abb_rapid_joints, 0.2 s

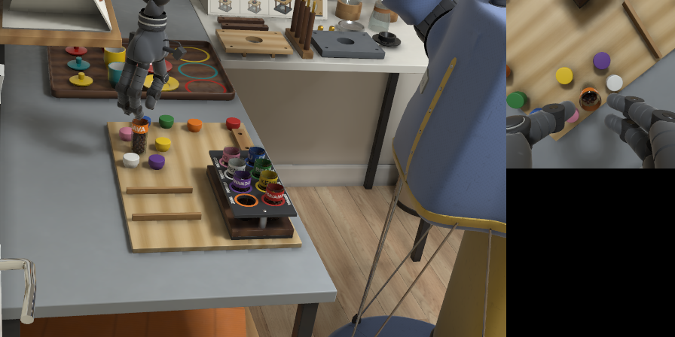R joints 122 17 -117 97 -66 27 111, 789 14 135, 4 6 -100, 52 85 7, 40, tips 0 -32 176, 15 31 179, -15 30 178. Torso joints 508. Base. Camera 727 1701 960, -10 -86 -49, -99 4 13
MoveAbsJ [122.4,16.9,-116.6,96.7,-65.8,27.0,111.0], vmax, fine, tool0;
g_MoveTo 40.1;
Set_thumb [0.0,-32.0,176.4];
Set_index [15.2,30.9,178.5];
Set_middle [-15.2,30.3,178.1];
Set_torso [507.7];
Set_base [0.0,0.0,0.0];

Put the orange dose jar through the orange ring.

MoveAbsJ [121.0,16.9,-116.8,96.9,-65.3,25.5,111.3], vmax, fine, tool0;
g_MoveTo 40.5;
Set_index [15.2,31.0,178.5];
Set_middle [-15.2,30.5,178.0];
Set_base [0.0,0.1,0.0];
